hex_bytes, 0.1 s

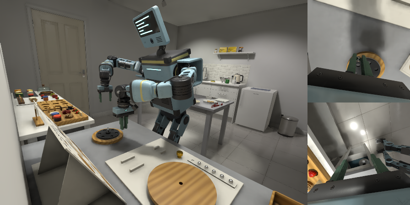R -385 300 1173, 0 100 0, 78 0 63, 70. L -154 350 774, 1 100 1, -73 1 -69, 15. Base. Camera 1237, 1 25 97, 100 -5 0

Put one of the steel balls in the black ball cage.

8008008008008008005D16EC864800800800800E97800800800
